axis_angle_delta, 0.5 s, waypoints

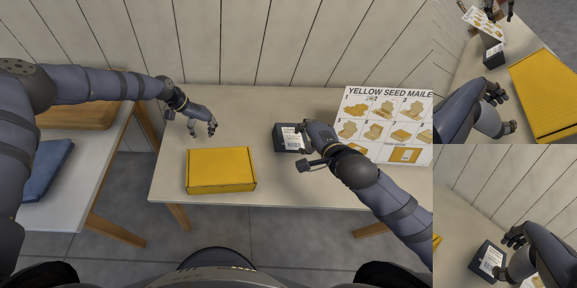R 483 -271 203, 44 3 -90, 90 5 44, 47, tips 15 15 125, 21 75 126, 4 78 125, -12 78 122, -27 77 109. L 559 52 136, -13 -2 -99, -14 99 0, 42, tips 16 -19 125, 21 -75 126, 4 -75 126, -12 -76 121, -27 -78 109. Base. Head 0 55. Camera 121 -1 698, 57 0 -82, 0 -100 0

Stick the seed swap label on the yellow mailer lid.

right position: 0.0 -4.0 0.5; rotation: -0.04 -0.31 -0.95 5.9; gripper: 2.9; thumb: 0.0 1.2 -0.1; index: 0.0 -0.8 -0.1; middle: 0.0 -0.9 -0.1; ring: 0.0 -0.8 0.0; little: 0.0 -0.4 0.0
left position: 0.1 0.0 -0.1; gripper: 4.2; thumb: 0.0 0.0 0.0; index: 0.0 0.0 0.0; middle: 0.0 0.0 0.0; ring: 0.0 0.0 0.0; little: 0.0 0.0 0.0
base: 0.0 0.0 0.0
